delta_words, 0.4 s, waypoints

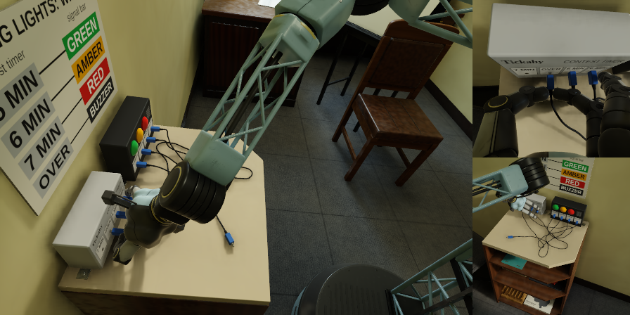R -188 584 305, -57 81 15, 14 -9 99, 5, tips 0 -16 158, 30 95 176, 0 12 161, -30 95 176. Camera 628, 8 71 70, 99 -11 0

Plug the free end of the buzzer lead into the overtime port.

R left 14 away 1 tipaway 0 close 5t500512493i500499500m500481488r500498501
